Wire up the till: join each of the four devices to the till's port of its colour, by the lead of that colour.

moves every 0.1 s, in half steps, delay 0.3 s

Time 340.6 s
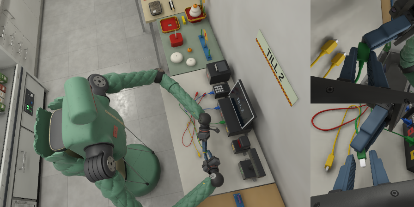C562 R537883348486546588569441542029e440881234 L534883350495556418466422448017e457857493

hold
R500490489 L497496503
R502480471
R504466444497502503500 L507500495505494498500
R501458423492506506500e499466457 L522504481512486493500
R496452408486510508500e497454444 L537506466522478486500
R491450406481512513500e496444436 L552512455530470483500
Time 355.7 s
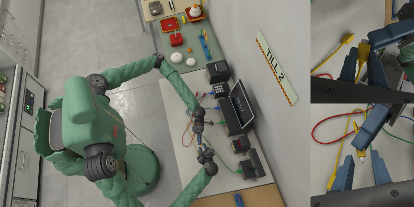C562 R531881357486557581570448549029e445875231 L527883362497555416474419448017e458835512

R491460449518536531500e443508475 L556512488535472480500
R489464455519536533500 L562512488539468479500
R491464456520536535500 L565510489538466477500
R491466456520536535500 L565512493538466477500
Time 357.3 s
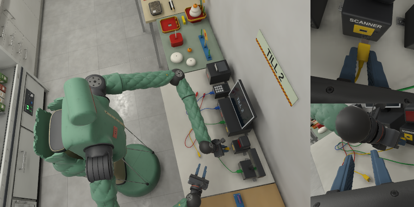C562 R528857321533521592592515463029e402869208 L573894355568572512517500402017e493823464

hold
hold
L501496502
L504496505
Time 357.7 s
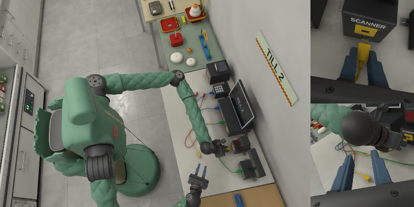C562 R527856321534521592592514463029e402870208 L574896355568572513518500402017e492824463

L508496508
L508498508
L509496505
L508496503
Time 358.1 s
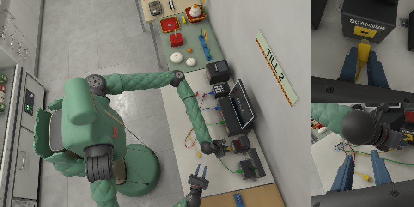C562 R527856321534521592592515463029e402870208 L575896355568572513518500402017e493824462

L508496503
L509498505
L509496505
L511496504
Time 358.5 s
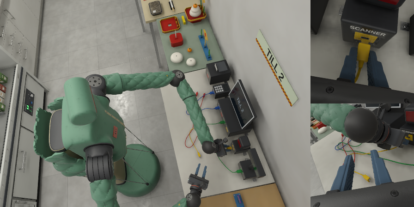C562 R527856321533521592592515463029e402870208 L577896356568572513518500402017e493824462

L513496505
R498498501 L515496504
L519496505
L522496506
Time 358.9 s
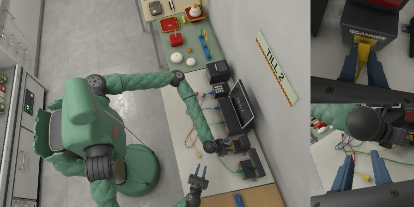C562 R527856321533521592592514463029e402870208 L579896356567573513518500402017e493824462

L522496506498502496500
L524496505
L527496508
L534496507
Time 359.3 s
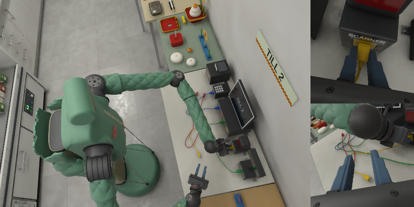C562 R527856321533521592592514463029e402870208 L580896357567573513518500402017e493824461

L501500502500500500500
L501498502499500498500
hold
hold
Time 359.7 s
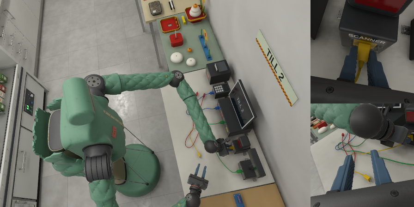C562 R527856321534521592592514463029e402870209 L580896357566574512518500402017e493824461

hold
hold
L498496501
hold
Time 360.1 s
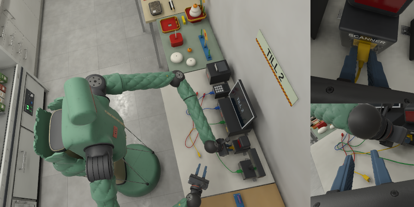C562 R527856321533521592592515463029e402870208 L580896357567573512518500402017e493824462

hold
hold
hold
L496496502
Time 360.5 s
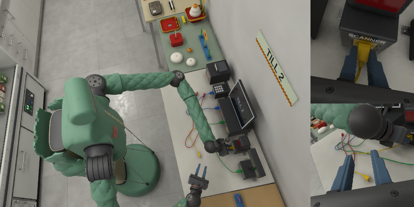C562 R527857321533521592592515463029e402870208 L580896357567573512518500402017e493824462

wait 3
R496508511491494500500 L498496501499500498516
R495522519481484497500 L500496500
R498538529472476495500 L501496502501500497500
R499548538467470495500 L496494502
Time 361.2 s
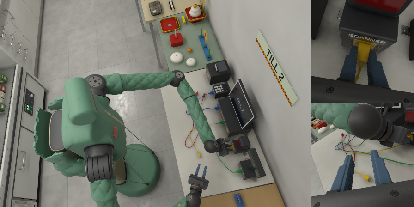C562 R527857321533522592592514463029e402870208 L580896357567573512518500402017e493824462

R498552540463468495500 L484478498
R496552537460468494500 L471460498498502501500
R496552535460466494500 L455446502491508504500
R497550534461466495500 L448446505481516511500
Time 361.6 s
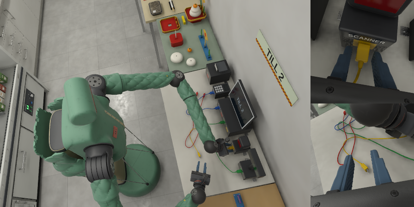C562 R527867329515543589598504481029e419863205 L579895356568572512518500402033e493824462

R498550536461468495500 L454462514472524515500
R500550535460468494500 L462478519467530519500e465496583
R499548533463468495500 L468488523465532520500e463496580
R501546528464470494500 L471486519464530518500e462496573
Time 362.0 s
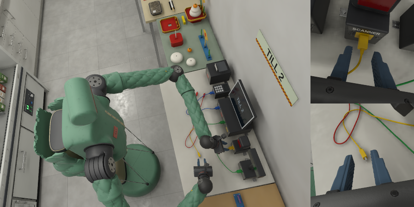C562 R527878335499563577600499503029e433860208 L571885357565576500510491401033e491821471

R501534522472476495500 L474490516470524516500
R499518513481486497500 L483490510479518511500
R496508506491492500500 L489492505
L495496502496504502500
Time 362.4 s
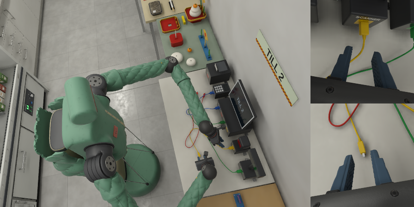C562 R528889342486582555596499526029e452860218 L565883361550580466491466406033e481820491

hold
hold
hold
hold
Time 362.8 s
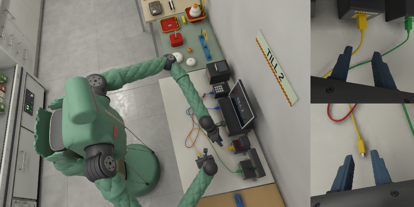C562 R528890342484585551595500530029e454860220 L564882362546580460488461409033e480819494

R497498503
R498498505 L498498501
hold
L496498502
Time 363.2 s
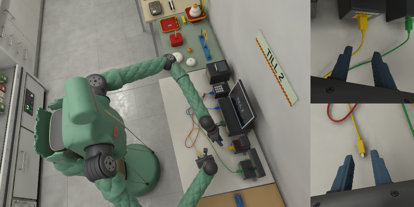C562 R528890343484585551595500530029e455860220 L564883362546580460488461409033e480820494

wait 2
R493512505
R491528508497500499500
R490538511
R492536512e496524521
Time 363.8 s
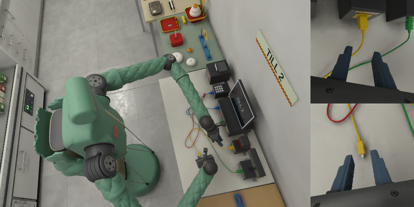C562 R528890343484585551595500530029e454861220 L564883362546580460488461409033e480820494

R493534510
R494526507
R495516504
R497510503
